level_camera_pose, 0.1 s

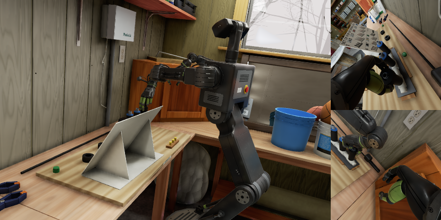R 92 254 1870, 0 100 0, -100 0 8, 35, tips 15 22 124, 24 72 126, 6 72 126, -10 40 66, -22 39 60. L -91 408 1669, -1 100 1, 27 0 96, 49, tips 15 -15 125, 24 -79 126, 6 -79 126, -10 -40 66, -22 -40 59. Base. Camera 584, 3 24 97, 99 -12 0
R523563718500600500400500508035t500500500i500500500m500500500r500500500l500500500 L477602667499600501527500596049t500500500i500500500m500500500r500500500l500500500 B500500500

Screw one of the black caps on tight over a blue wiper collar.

R523563717500600500400500508034l501501499 L477602667499600501538500592046t500498499i500501500m500501500r500500499
